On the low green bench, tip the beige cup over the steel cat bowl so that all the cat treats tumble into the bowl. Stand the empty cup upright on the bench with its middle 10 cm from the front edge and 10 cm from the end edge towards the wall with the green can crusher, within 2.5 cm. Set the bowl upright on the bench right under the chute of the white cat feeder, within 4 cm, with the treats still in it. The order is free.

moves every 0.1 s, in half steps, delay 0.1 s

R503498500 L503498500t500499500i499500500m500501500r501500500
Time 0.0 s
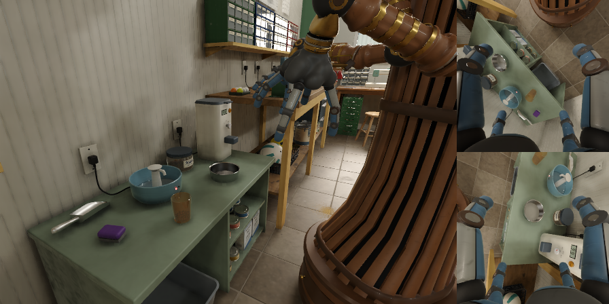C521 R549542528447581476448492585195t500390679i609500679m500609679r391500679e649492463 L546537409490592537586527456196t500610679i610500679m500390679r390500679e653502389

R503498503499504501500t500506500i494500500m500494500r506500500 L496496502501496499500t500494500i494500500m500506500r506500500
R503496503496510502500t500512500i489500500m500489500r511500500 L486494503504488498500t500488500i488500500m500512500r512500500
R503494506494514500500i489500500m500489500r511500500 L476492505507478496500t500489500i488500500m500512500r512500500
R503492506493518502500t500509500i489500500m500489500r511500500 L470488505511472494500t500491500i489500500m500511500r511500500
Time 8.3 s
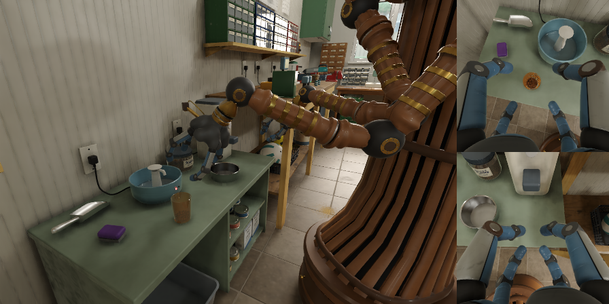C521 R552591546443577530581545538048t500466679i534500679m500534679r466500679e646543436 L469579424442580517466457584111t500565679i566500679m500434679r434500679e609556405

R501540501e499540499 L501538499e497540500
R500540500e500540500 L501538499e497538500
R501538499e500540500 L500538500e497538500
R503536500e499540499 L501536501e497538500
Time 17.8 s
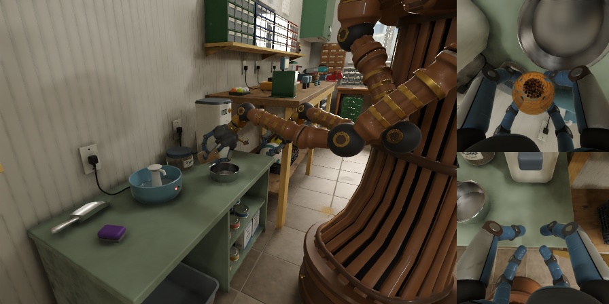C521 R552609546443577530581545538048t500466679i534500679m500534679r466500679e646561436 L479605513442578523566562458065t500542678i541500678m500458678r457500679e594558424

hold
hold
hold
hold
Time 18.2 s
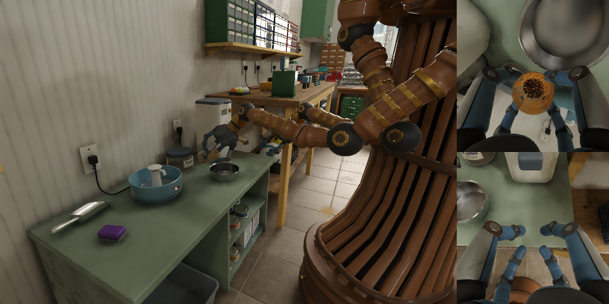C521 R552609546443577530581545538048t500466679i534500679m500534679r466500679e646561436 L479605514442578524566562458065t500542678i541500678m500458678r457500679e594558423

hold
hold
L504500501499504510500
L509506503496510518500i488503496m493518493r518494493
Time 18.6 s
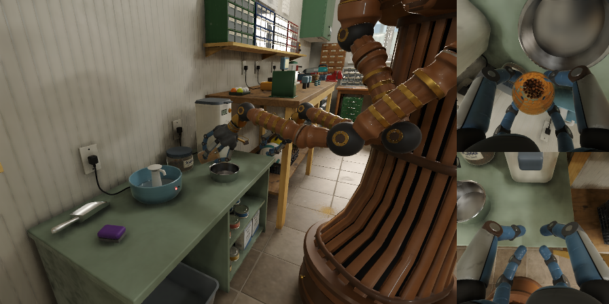C521 R552609546443577530581545538048t500466679i534500679m500534679r466500679e646561436 L479605514442578524566563458065t500542678i541500678m500457678r457500679e594559423

L511510503495512526500
L510510501497512530500
L511512503497514533500
L510510504497514533500
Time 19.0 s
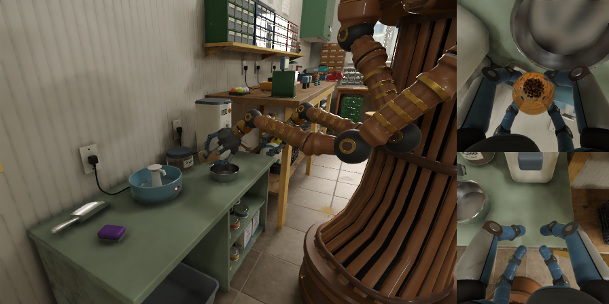C521 R552609546443577530581545538048t500466679i534500679m500534679r466500679e646561436 L480607514430566528548572450065t500542678i541500678m500458678r457500679e602566418

L513508504498512528500
L511504500499510527500
L511504500498506526500
L511502500499504524500
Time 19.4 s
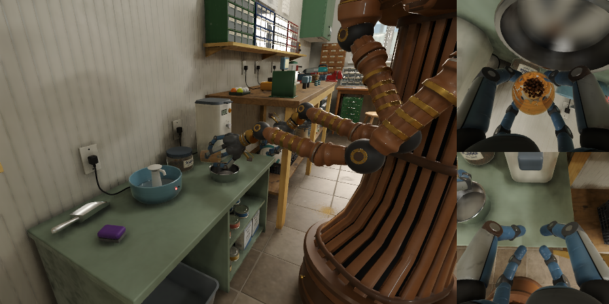C521 R552609546443577530581545538048t500466679i534500679m500534679r466500679e646561436 L482609515420550533527579445065t500542678i541500678m500458678r457500679e609571415

L511502500502504524500
L508500497502504524500
L510498498502502524500
L511496497505502524500
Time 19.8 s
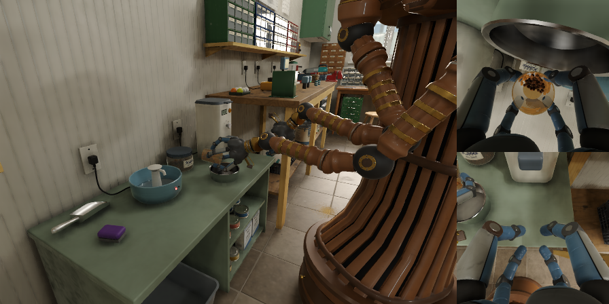C521 R552609546443577530581545538048t500466679i534500679m500534679r466500679e646561436 L483609515414536535511582444065t500542678i541500678m500458678r457500679e614574413

L513496495506502522500
L511490497506500522500i489502496m493518492r519493492
L511484497506500525500
L510480495506500525500t500490497i483500494m500518494r519500494
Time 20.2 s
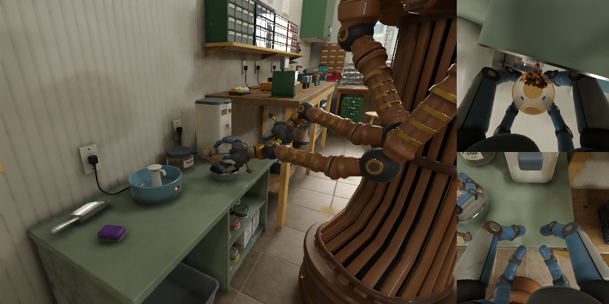C521 R552609546443577530581545538048t500466679i534500679m500534679r466500679e646561436 L486607515409519537496585448065t500542678i541500678m500458678r457500678e619577413

L508480497506500520500
L507480498505500515500
L506486497
L504494498502500504500
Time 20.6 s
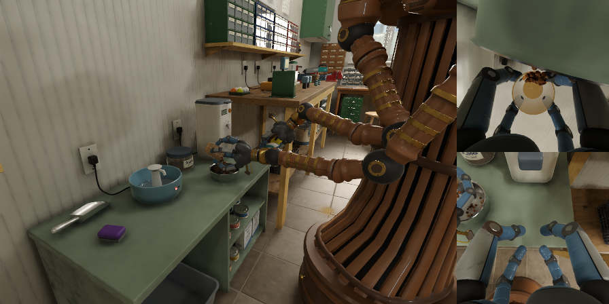C521 R552609546443577530581545538048t500466679i534500679m500534679r466500679e646561436 L487603515408505538484586451065t500542678i541500678m501458679r457501679e620577412

hold
Lt500489496m499518493r519499493
hold
hold
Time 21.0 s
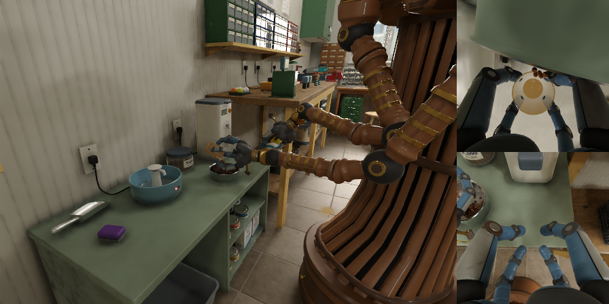C521 R552609546443577530581545538048t500466679i534500679m500534679r466500679e646561436 L487603515408504538484586451065t500542678i541500678m501458679r457501679e620577412

hold
hold
hold
hold
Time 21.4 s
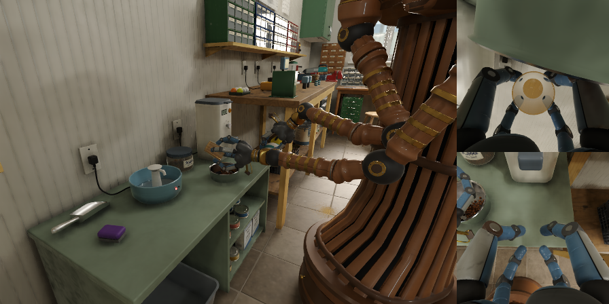C521 R552609546443577530581545538048t500466679i534500679m500534679r466500679e646561436 L487603515408504538484586451065t500542678i541500678m501458679r457501679e620577412

hold
hold
L501492493503498491500t500491497i486500495m499515494r516499494
L503484489505496480500t500492497i488500496m499513495r514499495
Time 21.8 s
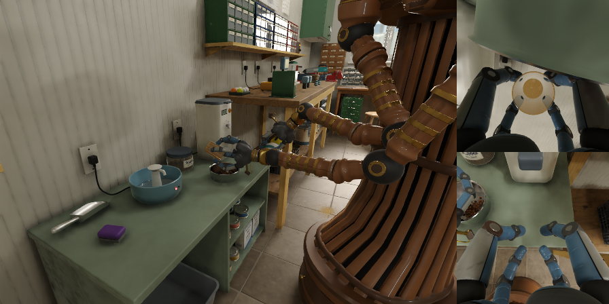C521 R552609546443577530581545538048t500466679i534500679m500534679r466500679e646561436 L487603515408505538485586451065t500542678i541500678m501458679r457501679e621577412

L504480487506496476500t500493498i489500497m499512496r512499496
L501478487509496476500t500494498i490501497m499510496r511498496
L501478484509496473500t500495499i491501498m499509497r510498497
L501476482510494469500i492501497
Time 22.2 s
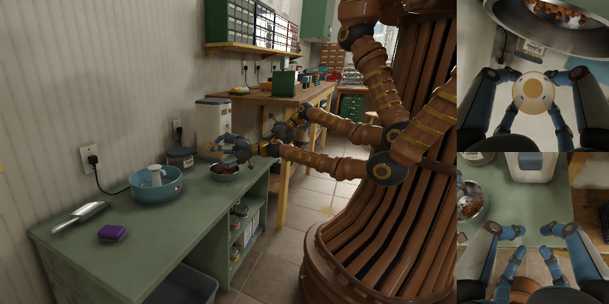C521 R552609546443577530581545538048t500466679i534500679m500534679r466500679e646561436 L487599512409520536503590456065t500542678i541500678m501458679r457501679e623579411

L501478476512492467500r509499497
L499480469515490467500t500495498i492500497m498508497
L499486460518488470500i492500498m498508498
L496490449519482474500
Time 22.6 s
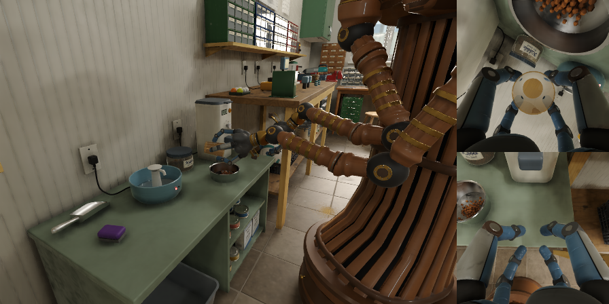C521 R552609546443577530581545538048t500466679i534500679m500534679r466500679e646561436 L487595506414538533527590467065t500543678i541500678m501458679r457501679e621578409

L494496442519478477500
L493498438521476481500t500496499
L491500437521476481500
L491500437521476481500
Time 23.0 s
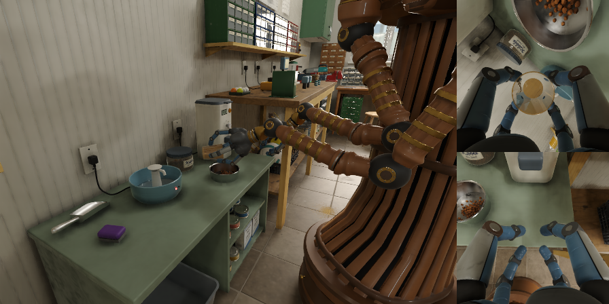C521 R552609546443577530581545538048t500466679i534500679m500534679r466500679e646561436 L486596493417548526547588487066t500543678i541499678m501458679r457501679e623579407

L491500437519476482500
L493500435519476482500
L493500435521476481500
L491500437521476481500
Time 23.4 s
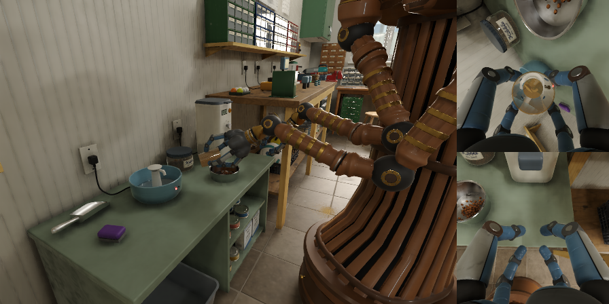C521 R552609546443577530581545538048t500466679i534500679m500534679r466500679e646561436 L484596478420557520559580511066t500543678i541499679m501458679r457501679e623580405

L491502437519474482500
L491500437521474484500
L488500437522476482500
L488502437521476481500
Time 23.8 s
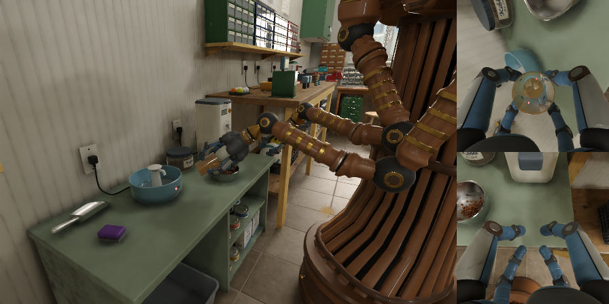C521 R552609546443577530581545538048t500466679i534500679m500534679r466500679e646561436 L482597464425564515565567535066t500543678i541499679m501458679r457501679e622579403

L487500438521474484500
L484500438519474485500
L483500440519474485500
L481500441521474487500i492502498r508498498
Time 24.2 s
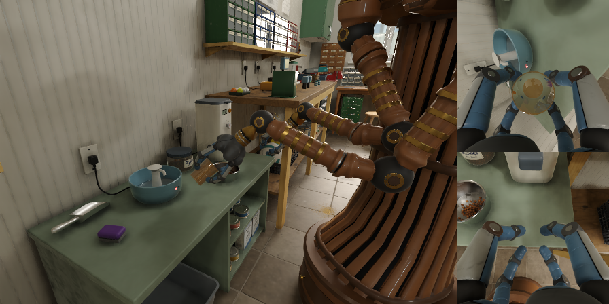C521 R552608546443577530581545538048t500466679i534500679m500534679r466500679e646561436 L478598449431571512563552558066t500543678i541499679m501458679r457501679e618578402

L480502443521474487500
L479502441521472487500
L477502443522472488500
L476502444521472490500
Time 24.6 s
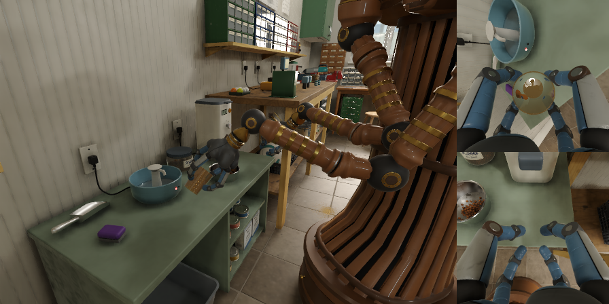C521 R552608546443577530581545538048t500466679i534500679m500534679r466500679e646561436 L474599436436576511553534578066t500543679i541500679m501458679r456501679e614576401

L474504446521472490500
L472500446520472491500
L473502447520472491500
L472502448521470492500
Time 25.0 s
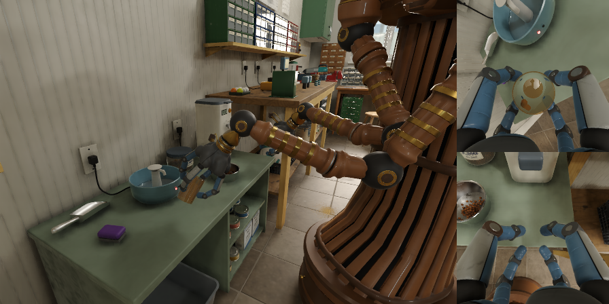C521 R552608546443577530581545538048t500466679i534500679m500534679r466500679e646561436 L467600424440579510536516592066t500543679i541500679m501458679r456501679e607573400

L469504449520470494500
L467502450518470492500
L469502451518470492500
L466502451518470495500
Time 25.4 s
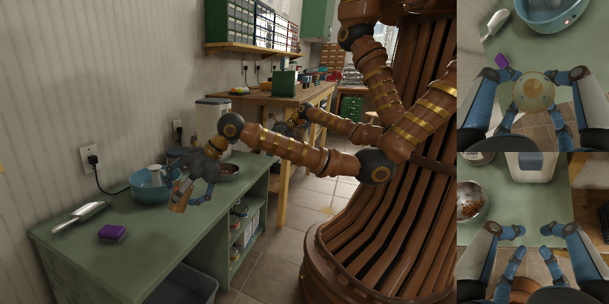C521 R552608546443577530581545538048t500466679i534500679m500534679r466500679e646561436 L460602413443582509514500599066t500543679i541500679m501458679r456501679e600569399

L466504451518470495500
L466502451518468495500
L465500453518468495500
L465502453518470495500
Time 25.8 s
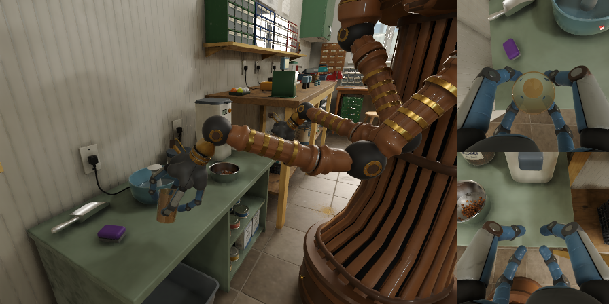C521 R552608546443577530581545538048t500466679i534500679m500534679r466500679e646561436 L452603402445583507490485598066t500543679i541500679m501458679r456501679e592563398

R497498494 L466502451518470495500
R485498483500494500500 L466502451518470495500
R471500470500488500500 L466502451517470494500
R455500455499484499500 L466502451518468492500
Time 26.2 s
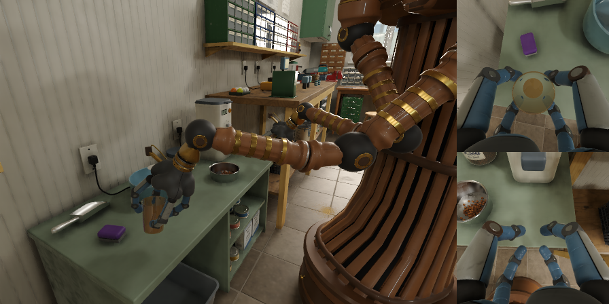C521 R550608543442577528580545540048t500466679i534500679m500534679r466500679e647561436 L444604391447585507466472590066t500543679i541500679m501458679r456501679e583555396

R443498444499478499500 L466504454518470495500
R439500437499476499500 L469512454517472497500
R434500432499474499500 L476526464513476495500
R432498433497474497500 L488542481507486498500i492500497r509499497
